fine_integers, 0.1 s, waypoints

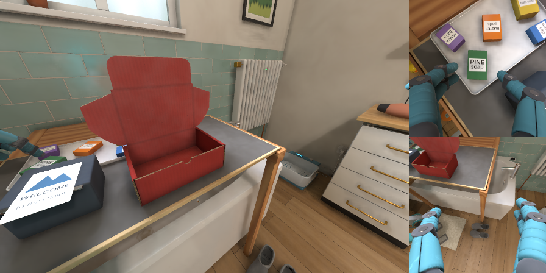R 482 -398 235, 45 63 -63, 81 -58 0, 126, tips 0 -75 146, 12 74 147, -12 74 147. L 444 471 96, 47 -1 -88, -1 -100 0, 68, tips 0 43 146, 12 -42 147, -12 -42 147. Base. Head 4 27. Camera 199 6 279, 89 6 -46, 7 -100 0
48217,-39781,23536,-22449,-11582,-10715,12610,0,-7496,14555,1152,7370,14671,-1151,7371,14671,44370,47101,9557,30413,-183,7618,6784,0,4333,14572,1151,-4162,14676,-1151,-4161,14676,0,0,0,678,4762

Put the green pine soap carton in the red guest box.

48202,-39721,23461,-22468,-11681,-10750,12610,0,-7487,14560,1152,7360,14675,-1151,7360,14675,44445,47034,9524,30430,-163,7614,6788,0,4305,14571,1151,-4185,14689,-1152,-4184,14689,5,-5,-2,600,4824
